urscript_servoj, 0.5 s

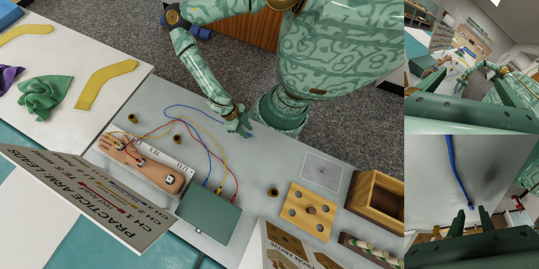R joints 36 75 -73 119 100 -33 -47, 324 -219 28, 14 66 -74, -98 20 0, 32. L joints 65 40 -37 88 -67 88 -61, 497 118 417, -17 -98 -7, -89 12 44, 110. Torso joints 327. Base. Camera 656 -313 737, -36 -12 -93, -24 97 -3
servoj([0.6270, 1.3029, -1.2771, 2.0851, 1.7482, -0.5710, -0.8246]) # right
rq_move(181) # right
servoj([1.1432, 0.7055, -0.6542, 1.5375, -1.1656, 1.5440, -1.0589]) # left
rq_move(0) # left
set_torso([0.327])
set_base([0.000, 0.000, 0.0000])

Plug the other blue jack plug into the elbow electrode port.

servoj([0.6136, 1.2740, -1.2823, 2.0522, 1.7344, -0.5580, -0.8382]) # right
set_base([0.000, 0.000, -0.0001])
